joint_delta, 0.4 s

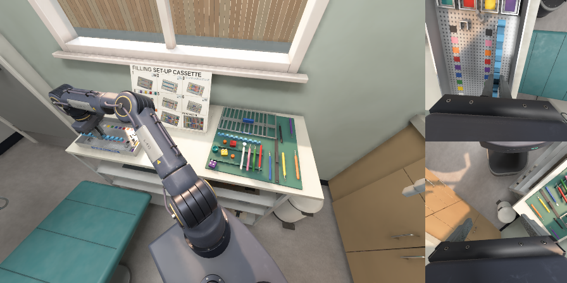R joints -16 13 10 77 -20 100 24, 412 -166 310, 0 0 -100, 0 100 0, 110. L joints 90 44 -52 44 45 86 7, -107 767 63, 0 -1 -100, -76 -65 0, 12. Torso joints 414. Base. Head 52 52. Camera 17 62 621, 39 48 -78, 78 -62 0

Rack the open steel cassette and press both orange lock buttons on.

R500500500500499500500500 L490514508532502456492495 B500500500
